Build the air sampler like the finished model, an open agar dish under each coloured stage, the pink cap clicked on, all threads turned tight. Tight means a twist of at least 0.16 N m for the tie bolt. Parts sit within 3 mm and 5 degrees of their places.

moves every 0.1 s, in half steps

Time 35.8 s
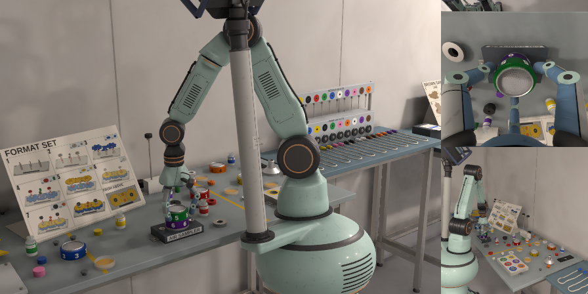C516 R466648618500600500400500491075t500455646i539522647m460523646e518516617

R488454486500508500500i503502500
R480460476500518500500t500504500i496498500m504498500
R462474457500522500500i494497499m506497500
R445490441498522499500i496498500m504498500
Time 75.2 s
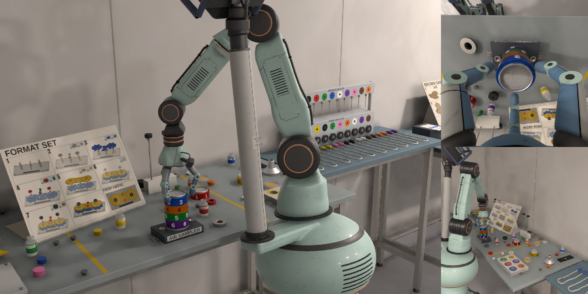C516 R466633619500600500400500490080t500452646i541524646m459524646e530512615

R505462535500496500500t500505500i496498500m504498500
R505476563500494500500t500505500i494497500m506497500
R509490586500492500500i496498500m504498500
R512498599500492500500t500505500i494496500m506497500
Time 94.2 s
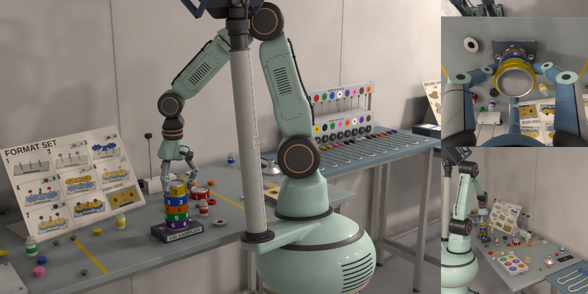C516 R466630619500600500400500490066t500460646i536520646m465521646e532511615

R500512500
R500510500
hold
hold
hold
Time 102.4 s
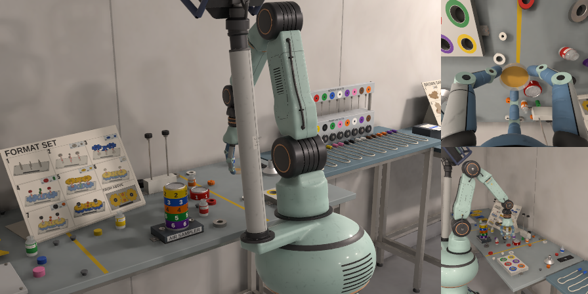C516 R512634674500600501400500491049t500468646i528516646m472516646e542510620

R434472421
R434472421
R434472421
R432472421
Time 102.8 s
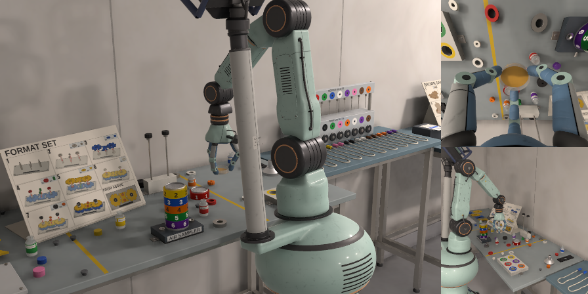C516 R498628657500600501400500491049t500468646i528516646m472516646e547509613

R434472421
R434474421
R434474421
R434476421
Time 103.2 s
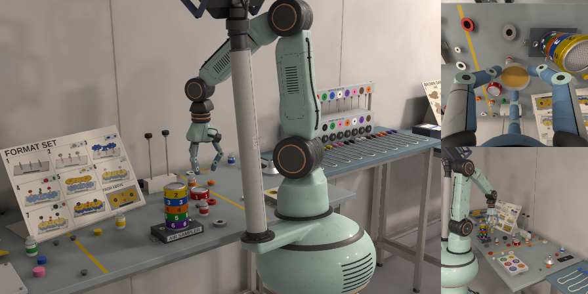C516 R484622640500600501400500491049t500468646i528516646m472516646e548508612

R432480421
R433486423
R439490428
R455494448
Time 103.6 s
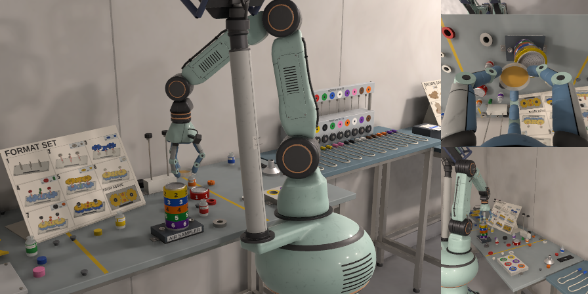C516 R470619624500600501400500491049t500468646i528516646m472516646e543509614

R470498468
R484500482
R493498491498500499500
R497498497498500499500
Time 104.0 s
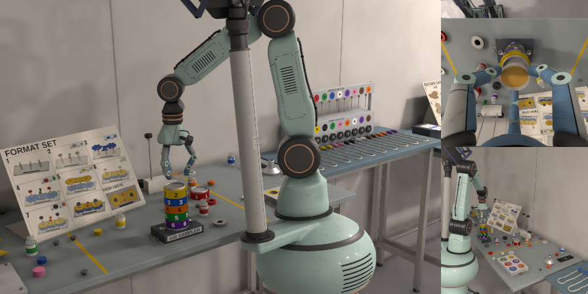C516 R466618619500600500400500491049t500468646i528516646m472516646e539510614

hold
hold
hold
hold
R499514502
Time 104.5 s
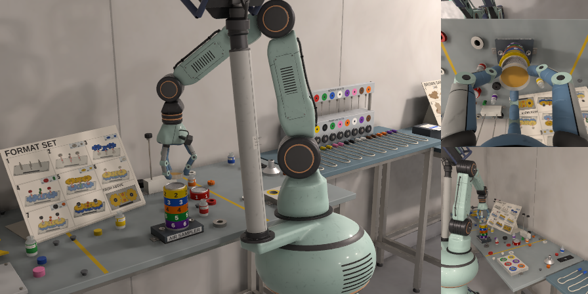C516 R466618619500600500400500491049t500468646i528516646m472516646e539510614

R499528502
R499530502
R500524500
R501518498
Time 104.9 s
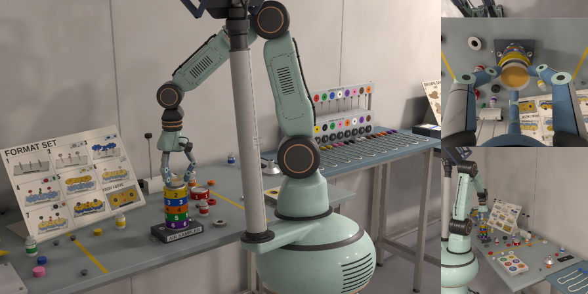C516 R465624619500600500400500491049t500468646i528516646m472516646e536510614

R500514500
R500510500
R500506500
R500504500
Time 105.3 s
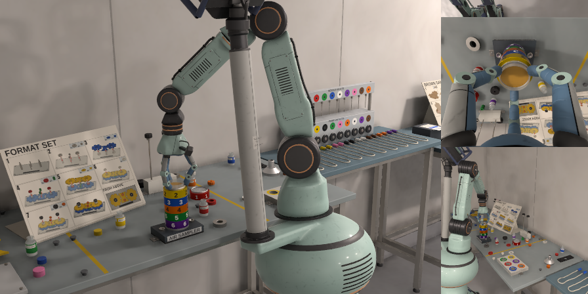C516 R465626619500600500400500491049t500468646i528516646m472515646e534511615

hold
R500502500
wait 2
Rt500505499i495497499m505497499
Rt500501500i499500500m501500500
Rt500498500i502501500m498501500
Rt500497500i503502500m497502500
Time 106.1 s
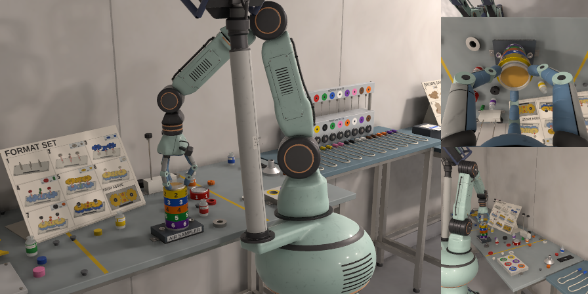C516 R465626619500600500400500491052t500466647i530517646m471517646e534511615

Rt500497500i502501500m498501500
hold
hold
Rm499501500
hold
Rm499501500
Rt500499500
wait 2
R502480512t500488500i511506500m490506500
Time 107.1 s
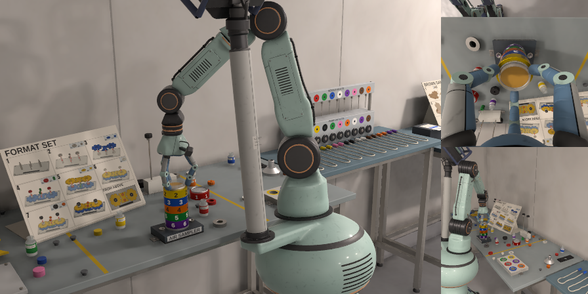C516 R465626619500600500400500491057t500463647i531518646m468518646e534511615

R506464527t500485500i514508500m487508500
R511464550
R514478574
R515492591
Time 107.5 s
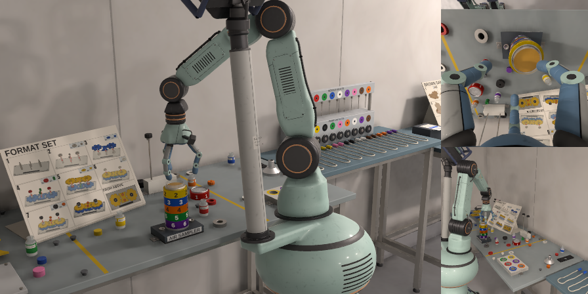C516 R468620629500600499400500491086t500448647i544525647m456526646e539510615

R518506601
R519526602m499500500
R518544599
R517556592
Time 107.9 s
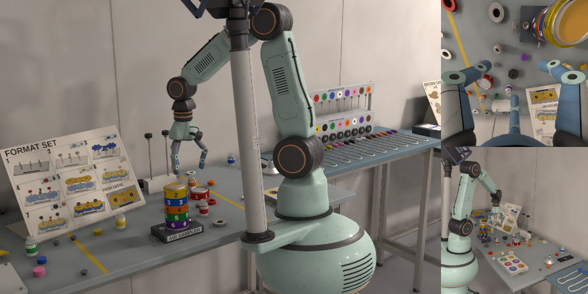C516 R472624651500600499400500491088t500448647i545526646m455526646e535511620

R516562590
R517564588
R517564588
R517564588
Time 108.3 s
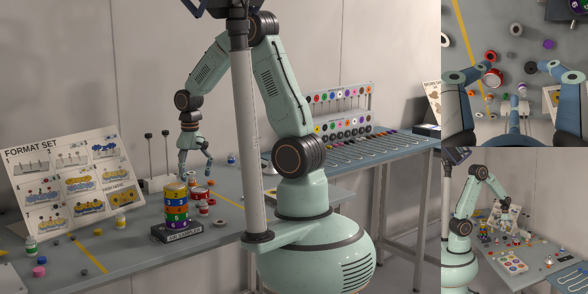C516 R476638670500600499400500491088t500448647i545526646m455526646e526517631

R517564588
R517562583
R513556575
R510544557
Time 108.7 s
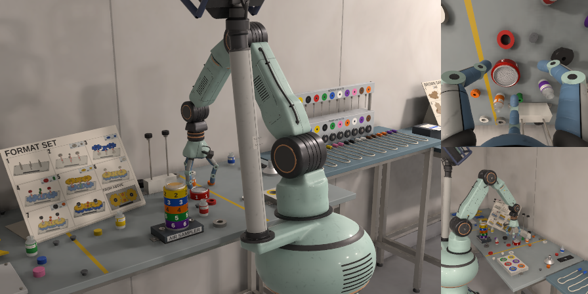C516 R479651688500600499400500491088t500448647i545526646m455526646e519525644

R507530535
R504514517
R501508507502500501500
hold
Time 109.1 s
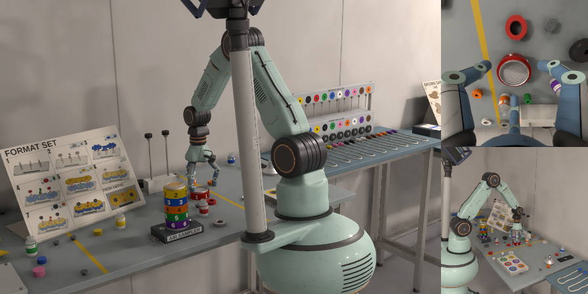C516 R480655693500600499400500491088t500448647i545526646m455526646e518529648

hold
R500500500
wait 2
R499516502
R500534504t500506500i495497500m505497500
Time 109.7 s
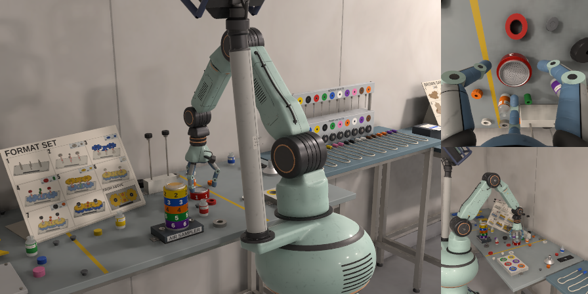C516 R480656693500600500400500491088t500448647i545526646m455526646e517529649

R501538503t500512500i489494500m511494500
R500532500t500512500
R500516500t500502500i497499500m503499500
R500504500t500505499i492495499m507496499
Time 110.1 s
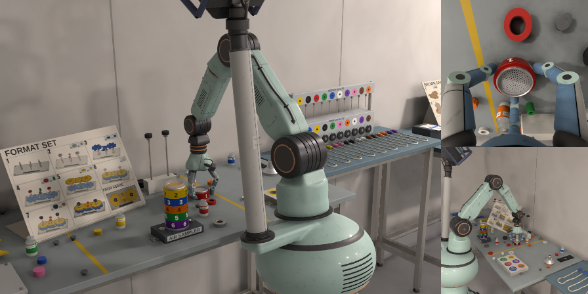C516 R480663694500600500400500491069t500458647i537522647m463521646e515533652

Rt500512497i485491496m515491496
Rt500515496i480488494m519489494
hold
Rm518490495
R500500500
hold
Ri482489495
hold
R500488500
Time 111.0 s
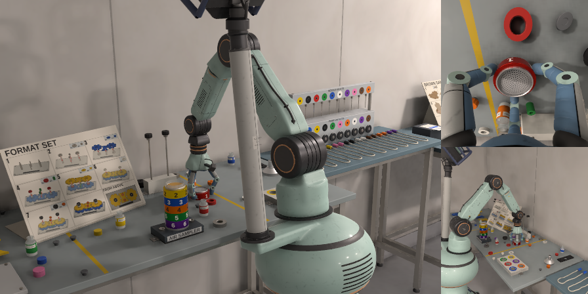C516 R480663694500600500400500491066t500459646i536521646m465520646e515533652

R500466500
R499444493
R496428483
R493428465
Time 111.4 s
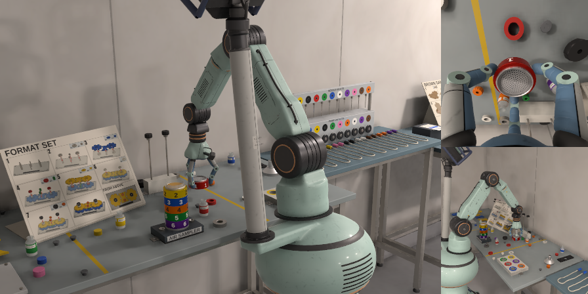C516 R479650691500600500400500491066t500459646i536521646m465520646e519527646

R490436441
R485444424
R482446414
R483448412
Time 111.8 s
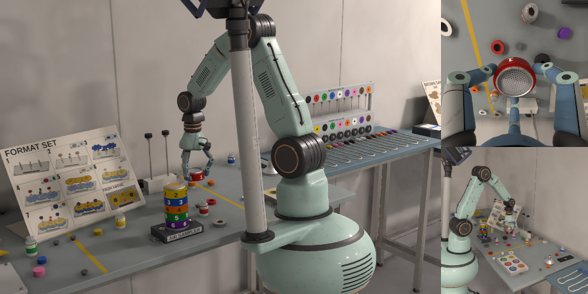C516 R476638674500600501400500491066t500459646i536521646m465520646e525518633

R484450410
R482450410
R482450410
R482448410
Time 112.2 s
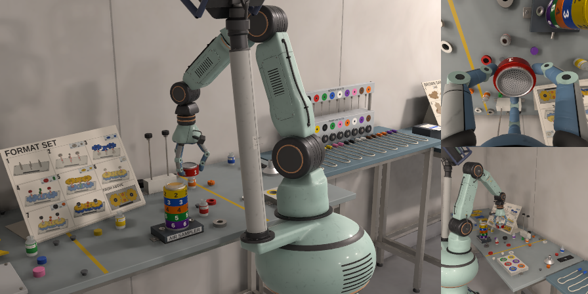C516 R473627655500600501400500491066t500459646i536521646m465520646e532513622

R483450408
R481456407
R480464404
R481476403
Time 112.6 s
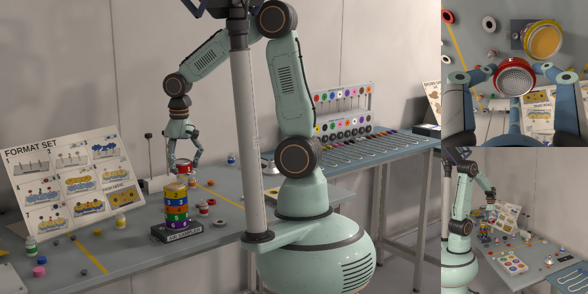C516 R469618635500600501400500491066t500459646i536521646m465520646e540510616

R482488405
R484494421
R488496447
R493498471
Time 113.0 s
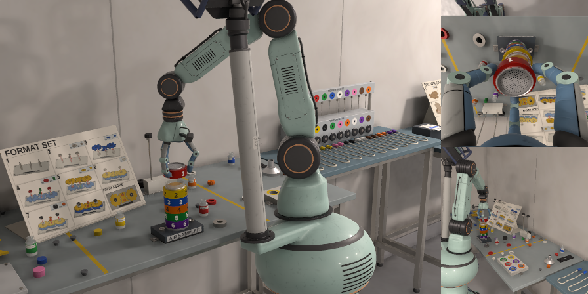C516 R466616620500600501400500491066t500459646i536521646m465520646e540509614

R496500485
R499500493
hold
hold
hold
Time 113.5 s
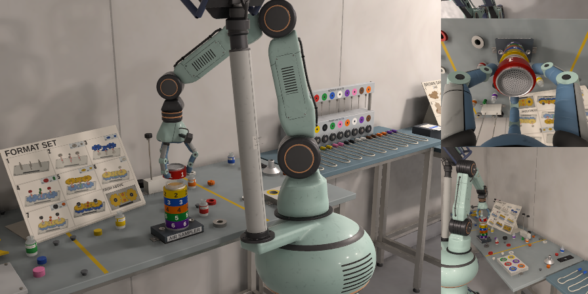C516 R466616619500600500400500491066t500459646i536521646m465520646e540509614

hold
hold
R500514500
R500526500
R500530500
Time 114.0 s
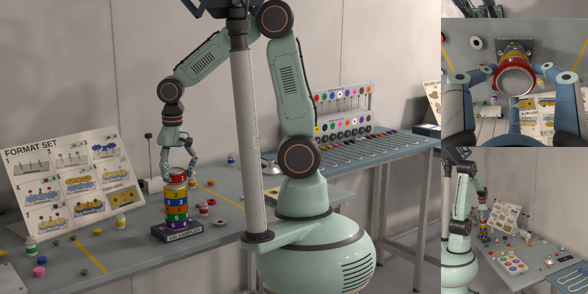C516 R465620619500600500400500491066t500459646i536521646m465520646e538510614

R500528500
R502522501
R500516500
R501512498
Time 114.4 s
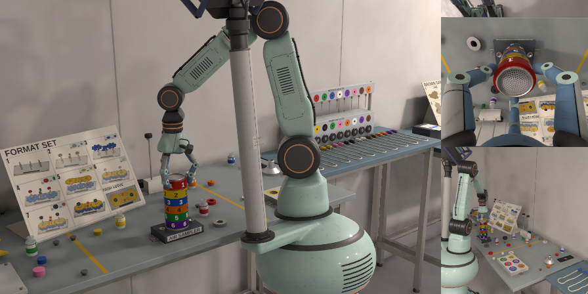C516 R466625619500600500400500491066t500459646i536521646m465520646e535510614

R501510498
hold
R502502501
hold
hold
R500500500
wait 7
Rt500510498i487492497m512493497
Rt500503499i496498499m504498499
Rt500499500i501501500m499501500
Rt500497500i503502500m497502500
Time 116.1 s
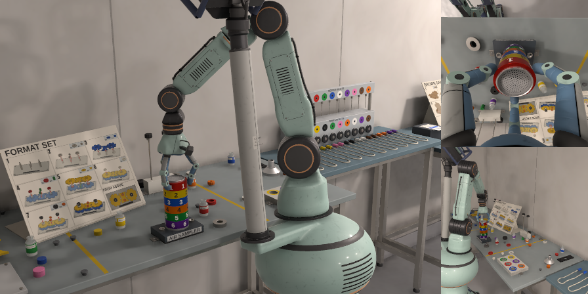C516 R466626619500600500400500491069t500458646i537522646m464521646e535511615

Rt500497500
hold
Rm498501500
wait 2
R501478503t500496501i504502501m496502501
R504456506
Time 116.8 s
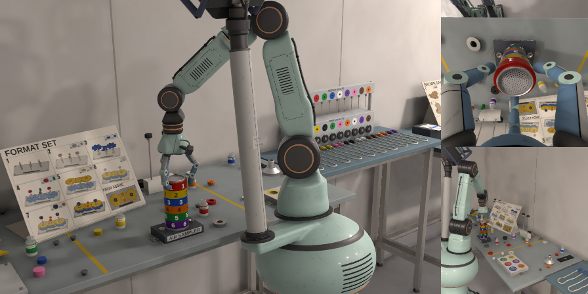C516 R466624619500600500400500491076t500454646i540523646m460523646e536510614

R512454518i503501500
R522462535500498500500t500507500i494497500m506497500
R538476560500496500500t500512500i490494500m510494500
R549490580t500512500i490494500m510494500
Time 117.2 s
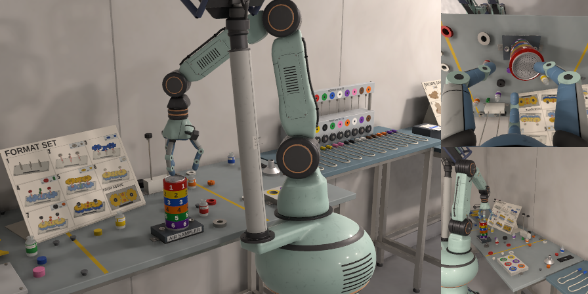C516 R471616626499600500401499489070t500458647i537522647m463522647e545509614

R555500591501498498500t500513500i489494500m511494500
R556508592501496498500t500502499i498499499m502499499
R558516592t500506498i492496498m507496498
R556520592503498499500t500504500i495497500m504497500
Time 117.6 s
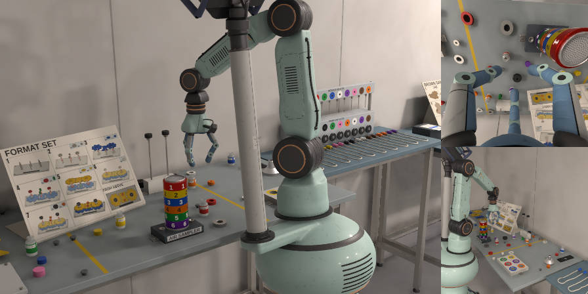C516 R483617646500600499401500487051t500467646i529517646m471517646e548508612

R556524592503496499500t500504501i496498501m503498501
R556526592t500502501i498499501m502498501
R556526594503498499500t500505498i493495497m508496497
R556524594503496499500t500501500i499499500m502499500
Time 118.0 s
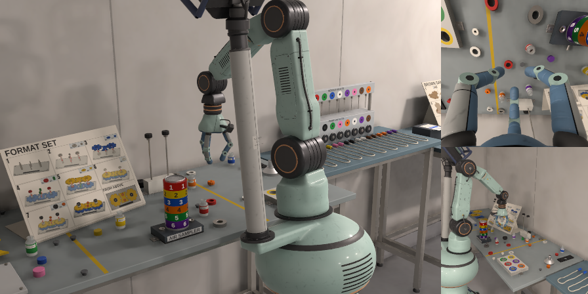C516 R495622666500600499401499485039t500473646i524514646m476514646e545509615

R556526594
R556526592503498499500t500498501
R556526592503496499500
R558526592
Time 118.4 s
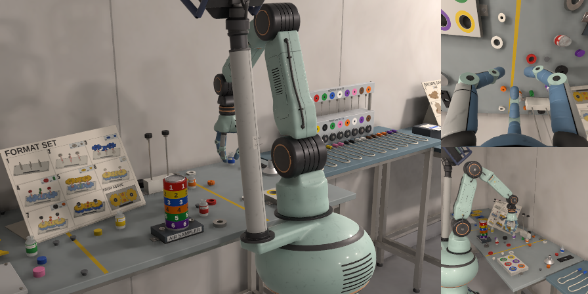C516 R508627686499600499402499482039t500472647i524514647m476514647e540512625

R557526594503498499500
R556526592503496499500
R556526592
R556528592501498498500
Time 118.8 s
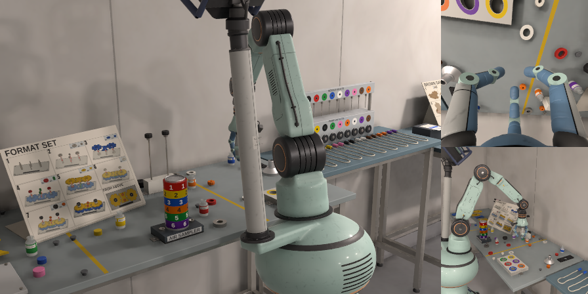C516 R520633706499600499402499480039t500472647i524514647m476514647e539517640

R556528592501498498500
R556526594503496499500
R556526592
R556526592503498499500
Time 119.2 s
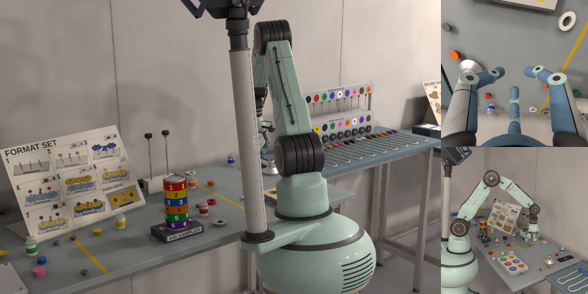C516 R533638726500600499402500478039t500472647i524514647m476514647e541525656

R556526592503496499500
R555526591
R552528587502498501500
R549528580502496501500
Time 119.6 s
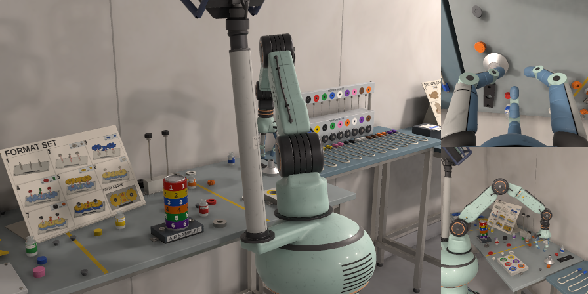C516 R545643745500600499403499476039t500472647i524514647m476514647e546537670

R536524557
R521518533501498498500
R510512517
R503506508
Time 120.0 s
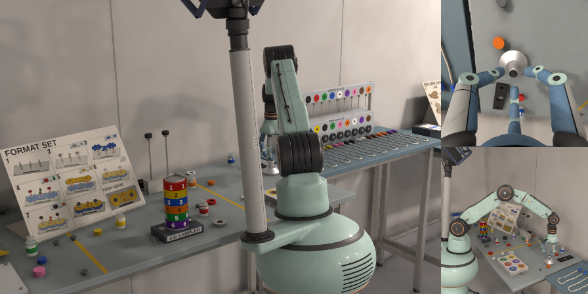C516 R550647754500600499403500474039t500472647i524514647m476514647e549545677

R501504503
hold
hold
hold
hold
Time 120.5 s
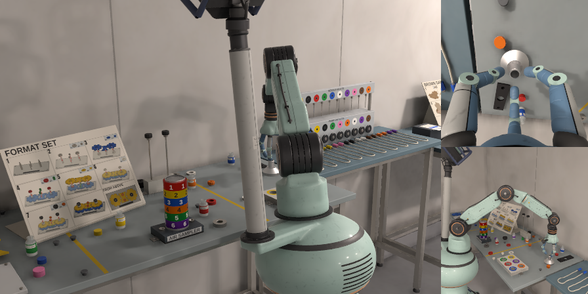C516 R551648754500600500403500474039t500472647i524514647m476514647e549546677

R500514500
R500530500t500506500i494497500m505497500
R500534500502498501500t500512500i489494500m511494500
R498528499t500512500i489494500m511494500
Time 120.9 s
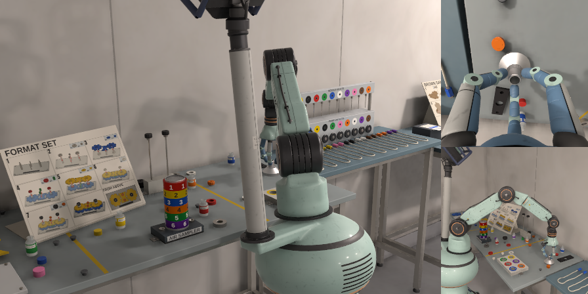C516 R551654754500600500404500473024t500480647i517510647m483510647e549548679

R500516500500500500500t500503499i495497498m505497498
Rt500507496i490494494m509494494
Rt500513493i484490490m516491490
Rt500515493i482490490m518490490
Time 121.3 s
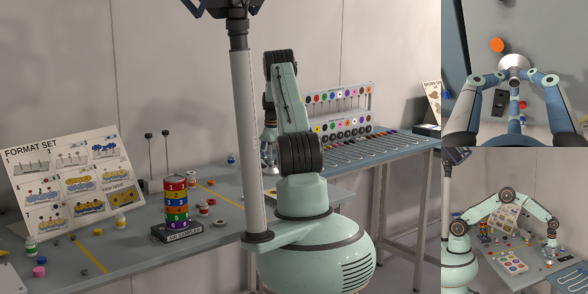C516 R551655754500600500404500474018t500483646i515508646m485508646e549549679

hold
hold
Ri482490490
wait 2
R498474499
R497448497
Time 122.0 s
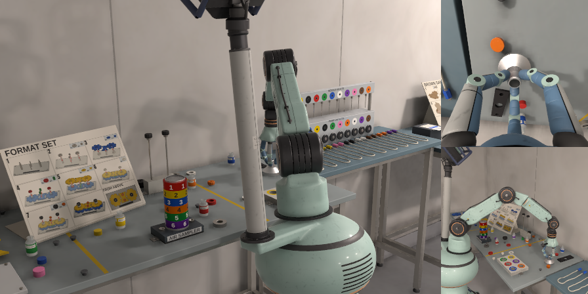C516 R550653754500600500404500474018t500483646i515508646m486509646e548548679

R494434489
R487434475500502500500
R470446452
R455460428500502500500
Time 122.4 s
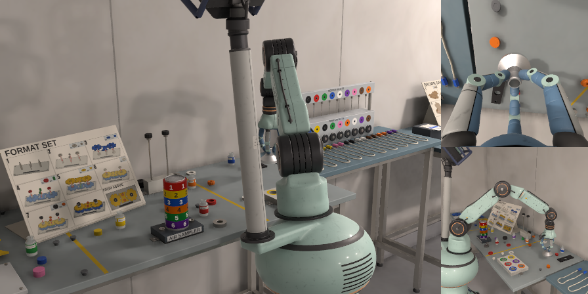C516 R547640748500600501403500474018t500483646i515508646m486509646e547538671

R447468416498504499500
R443470410498504499500
R444472408
R444472406499504502500
